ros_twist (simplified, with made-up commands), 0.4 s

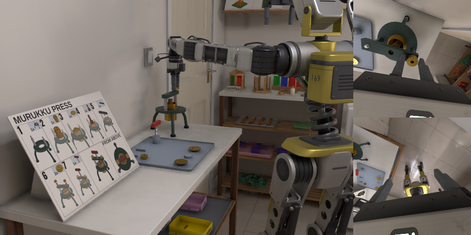R 401 -44 504, 0 0 -100, 0 -100 0, 110. L 584 382 203, 0 0 -100, 82 -57 0, 35. Base. Camera -1138 888 486, 93 -28 -23, -29 -96 0

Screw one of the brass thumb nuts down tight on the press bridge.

right_twist: {linear: {x: 0.000, y: 0.000, z: 0.000}, angular: {x: 0.00, y: 0.00, z: 0.00}}
right_gripper: {position: 0.110}
left_twist: {linear: {x: -0.001, y: 0.000, z: 0.000}, angular: {x: 0.00, y: 0.00, z: 2.09}}
left_gripper: {position: 0.035}
cmd_vel: {linear: {x: 0.000, y: 0.000}, angular: {z: 0.000}}
